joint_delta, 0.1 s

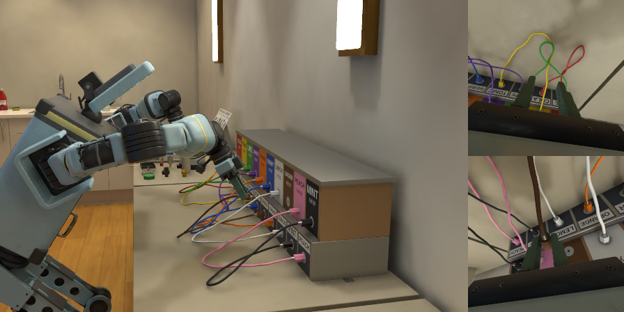R joints 149 47 -110 106 -104 78 -100, 603 -273 178, 47 -17 -87, 33 95 0, 19. L joints 139 64 -81 119 95 -98 56, 479 304 230, 26 0 -96, -1 100 0, 38. Torso joints 310. Base. Camera 302 -1615 557, 19 96 -19, 98 -20 -1

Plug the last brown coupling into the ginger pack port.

R484492507430519437357481 L501500501499501499500500 T499 B500500500
